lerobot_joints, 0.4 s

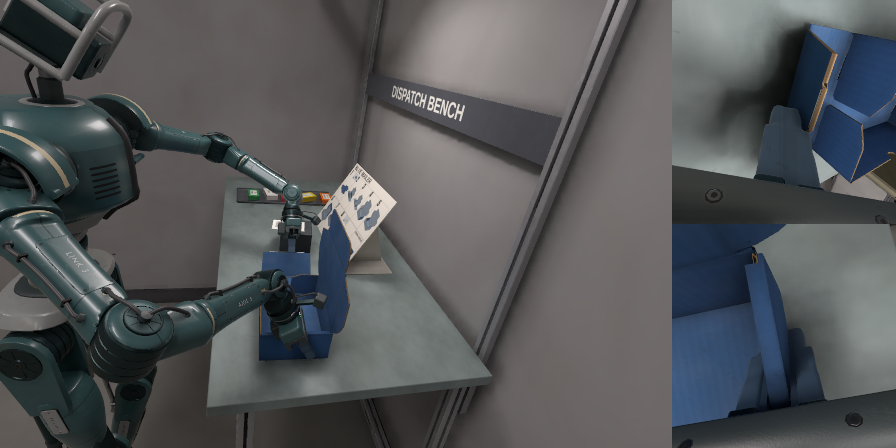R joints 60 36 -84 91 39 -63 62, 557 -161 22, 49 1 -87, 5 -100 2, 9. L joints 71 46 -93 73 121 -56 12, 524 197 54, 2 -61 -79, 3 -79 61, 0. Torso joints 504. Base. Camera 442 -797 648, 19 89 -41, 98 -14 14
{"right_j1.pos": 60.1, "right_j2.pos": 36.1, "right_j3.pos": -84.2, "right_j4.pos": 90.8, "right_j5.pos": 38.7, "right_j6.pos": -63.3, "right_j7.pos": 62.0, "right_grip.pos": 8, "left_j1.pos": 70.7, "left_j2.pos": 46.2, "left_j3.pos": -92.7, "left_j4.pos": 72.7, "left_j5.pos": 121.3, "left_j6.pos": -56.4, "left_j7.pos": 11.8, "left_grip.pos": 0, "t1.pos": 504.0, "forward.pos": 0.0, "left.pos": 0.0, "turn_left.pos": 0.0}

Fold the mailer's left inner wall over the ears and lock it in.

{"right_j1.pos": 59.0, "right_j2.pos": 35.2, "right_j3.pos": -85.4, "right_j4.pos": 89.3, "right_j5.pos": 36.2, "right_j6.pos": -62.8, "right_j7.pos": 62.6, "right_grip.pos": 0, "left_j1.pos": 67.1, "left_j2.pos": 40.5, "left_j3.pos": -90.9, "left_j4.pos": 64.0, "left_j5.pos": 122.9, "left_j6.pos": -56.8, "left_j7.pos": 6.8, "left_grip.pos": 0, "t1.pos": 503.0, "forward.pos": -0.1, "left.pos": 0.1, "turn_left.pos": 0.0}
